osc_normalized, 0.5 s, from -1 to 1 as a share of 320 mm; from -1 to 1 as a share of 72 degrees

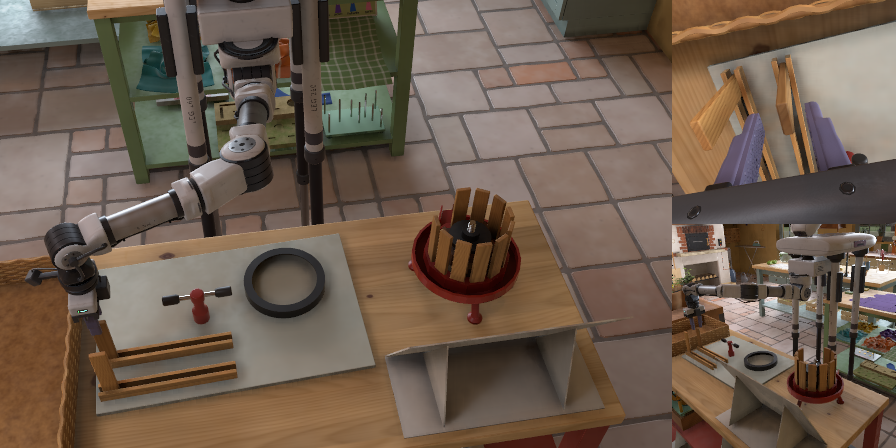R 744 -366 171, 0 0 -100, -100 -4 0, 36. Base. Camera 1698 -50 1439, -66 11 -74, 16 99 0

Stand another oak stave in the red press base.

[0.000, 0.000, -0.074, -0.005, -0.003, 0.001, 1.00, 0.000, 0.000, 0.000]
